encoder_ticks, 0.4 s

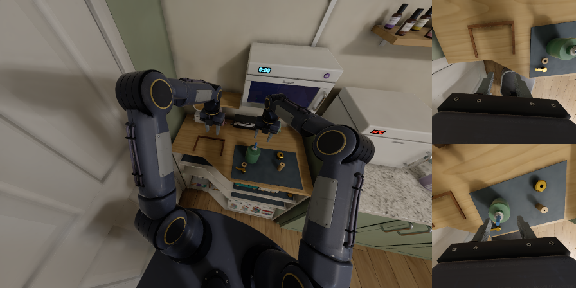R joints -16 62 11 54 -29 74 33, 603 -13 198, 0 0 -100, 0 -100 0, 58. L joints -8 34 -10 85 -17 62 7, 521 239 233, 0 0 -100, 0 -100 0, 46. Torso joints 520. Base. Camera 44 29 787, 57 23 -79, 37 -93 0
1861,2757,2169,2663,1716,2892,2419,58,1962,2431,1939,3020,1859,2756,2133,46,520,0,0,2048

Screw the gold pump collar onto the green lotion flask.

1949,2773,2151,2685,1707,2826,2347,58,1962,2431,1939,3020,1859,2756,2133,46,520,0,0,2048
